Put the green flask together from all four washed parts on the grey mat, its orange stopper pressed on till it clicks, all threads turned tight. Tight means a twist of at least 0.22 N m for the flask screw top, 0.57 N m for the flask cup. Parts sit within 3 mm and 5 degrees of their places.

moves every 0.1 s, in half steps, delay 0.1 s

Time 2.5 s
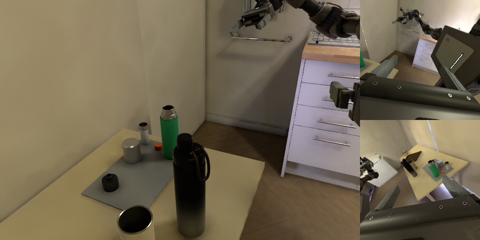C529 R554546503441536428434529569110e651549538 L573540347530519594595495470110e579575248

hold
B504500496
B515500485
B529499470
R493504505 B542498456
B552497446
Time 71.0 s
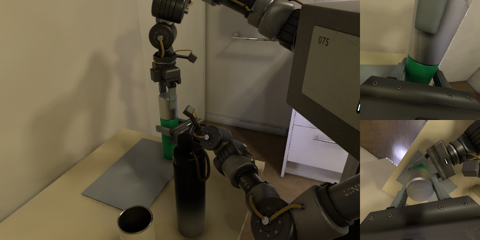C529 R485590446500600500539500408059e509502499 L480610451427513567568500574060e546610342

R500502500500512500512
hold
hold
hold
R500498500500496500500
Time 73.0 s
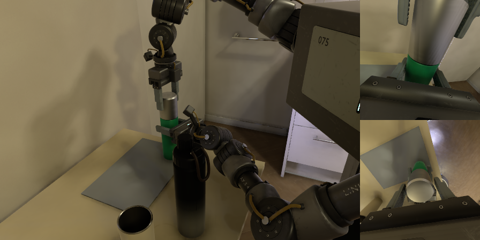C529 R485591447500600500548500588071e510499498 L480610451427514567568500574060e546610342

R501498499500386500500e503490497
R500500500500388500500
R500500500500388500500
R500502500500386500500
R500500500500392500500e499508504
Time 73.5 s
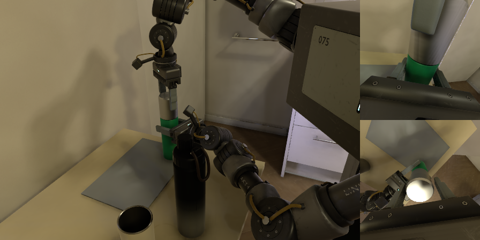C529 R485590446500600500448500585071e510497497 L480610451427513567568500574060e546610342

R500500500500410500500
R500500500500436500460
R500498500500466500460
R500498500500488500460
R500500500500498500460
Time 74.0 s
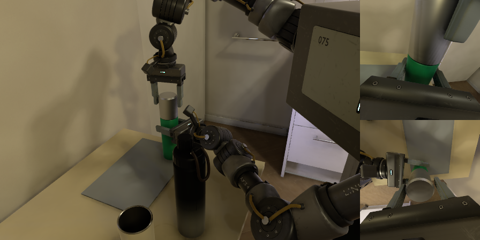C529 R485591447500600500405500532064e510498498 L480610451427513567568500574060e546610342

R500500500500500500490
R501500499500500500490
R501500499500504500490
R500500500500524500500
R500500500500550500500
R500500500500580500500
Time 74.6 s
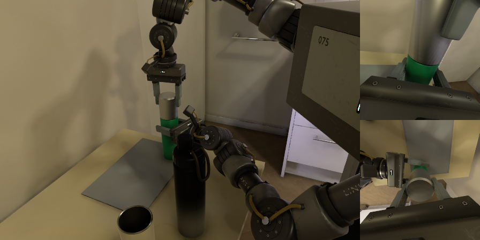C529 R485590447500600500407500537059e510499498 L480610451427513567568500574060e546610342

R500500500500604500500e499504501
R500500500500614500500
R500500500500616500500
R500500500500616500500e499504501
R500500500500616500500
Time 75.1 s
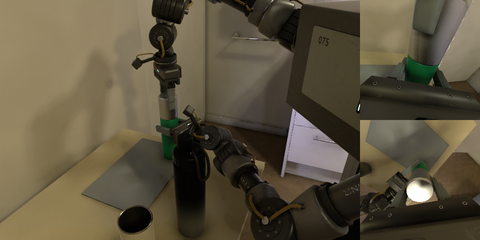C529 R485591447500600500473500596059e509501499 L480610451427514567568500574060e546610342

R500500500501618501500
R500500500501616501500e497504500
R500500500500616500500
R500500500501616501500
R500500500501618501500e499504499
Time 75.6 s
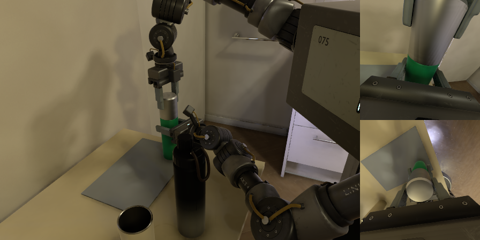C529 R485591446500600499571500570059e509502500 L480610451427514567568500574060e546609342

R500500500500618500500
R500500500500616500500
R500500500500618500500e501490496
R500500500500616500500e504478490
R500500500500612500500
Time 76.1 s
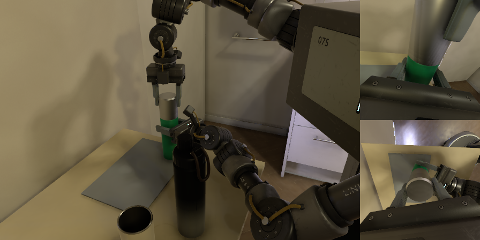C529 R485591446500600499596500470059e509503500 L480610451427514567568500574060e546610342

R500500500501592499500
R500500500500570500500
R500500500500542500500
hold
hold
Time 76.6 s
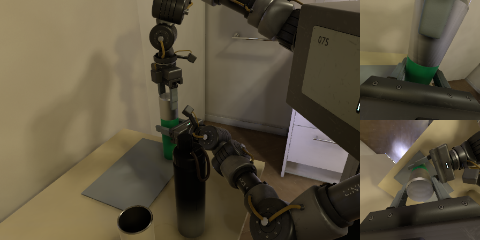C529 R485591446500600500553500415059e509503499 L480610451429514569569500572059e545609341

hold
R499500501500516500500
R499500501500528500500e501496499
R499500501500534500500
R499500501501532501500
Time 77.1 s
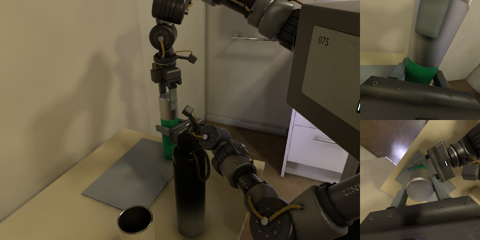C529 R485591446500600499546499411059e509503499 L480610451429514569569500572059e545609341

R499500501500524500500
hold
hold
hold
R499500501500506500517 L500498494500492500529
hold
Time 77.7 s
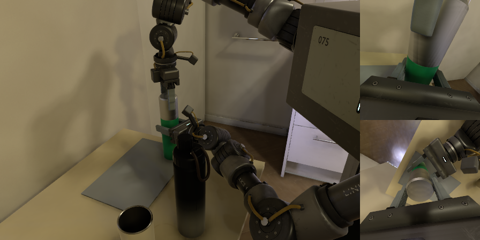C529 R485591446500600499534499406059e509503500 L480610451429514569570500571059e545609341

hold
hold
L500500500
hold
R501494499 L504498498
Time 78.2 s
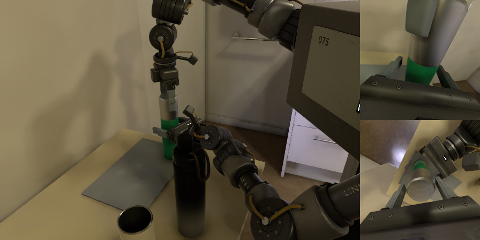C529 R485591447500600499532499405076e509503500 L480610451427514567568500574088e546610342

R501484499 L511494491
R501470499 L520490481
R500454500e515468495 L530484470
R500440500e525446488 L538482464
R501434499e526446489 L542478463
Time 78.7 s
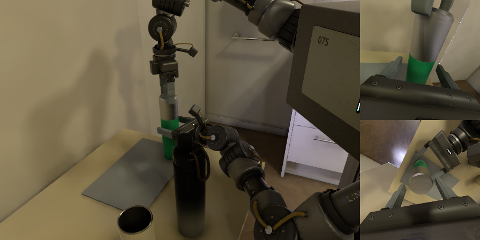C529 R485582447500600499532499405076e513496499 L486607445427514567567500574088e547612336

R501434499e524456492 L542478460
R500438500e522462493 L541480462
R499448501e524460489 L534484469
R500462500e519466488 L525488479
R503480500e511480491 L514494488
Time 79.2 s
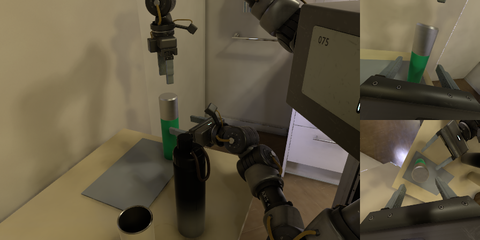C529 R485568447500600499532499405076e518486498 L495603437427514567567500574088e550615329

R501492501
hold
hold
L500498500
hold
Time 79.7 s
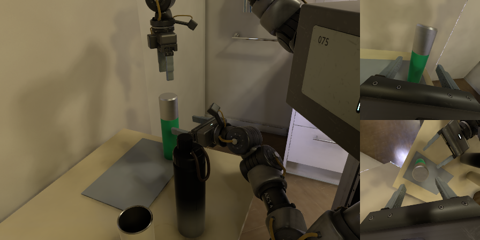C529 R485566447500600499532499405076e520484497 L496602436427514567567500574088e550615328

hold
R500500497 L500498500
hold
hold
hold
hold
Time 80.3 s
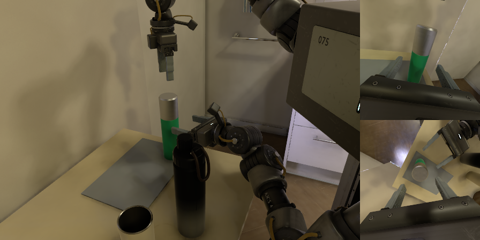C529 R485566446500600499532499405076e520484497 L496602436427514567567500574088e550615328

hold
hold
hold
hold
hold
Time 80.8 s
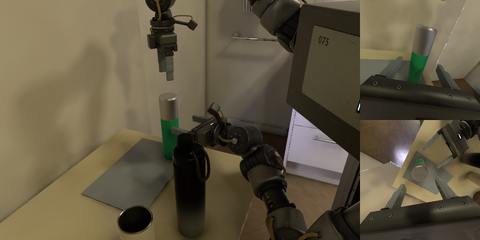C529 R485566446500600499532499405076e520484497 L496602436427514567567500574088e550615328

hold
hold
hold
hold
hold
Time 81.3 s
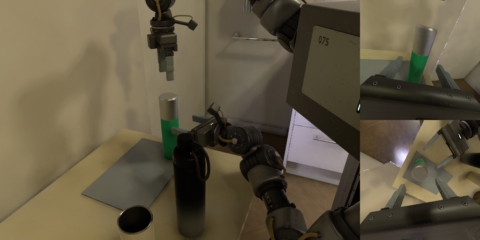C529 R485566446500600499532499405076e520484497 L496602436427514567567500574088e550615328

done
